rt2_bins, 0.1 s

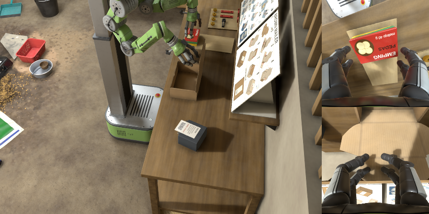R 471 -301 1057, 71 0 -71, 0 100 0, 26, tips 18 -21 147, 18 21 147, -18 21 147, -18 -21 147. L 404 179 891, 7 -1 -100, 30 95 1, 116, tips 19 66 147, 18 -65 147, -18 -66 147, -18 66 146. Base. Camera 625 -1677 2286, -16 63 -76, 98 21 -4

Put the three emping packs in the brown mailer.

0 128 128 128 128 128 128 201 128 128 128 128 128 128 128 128 128 128 128 128 127 128 128 129 130 103 28 128 128 128 128 128 128 128 128 128 128 128 128 128 128 128
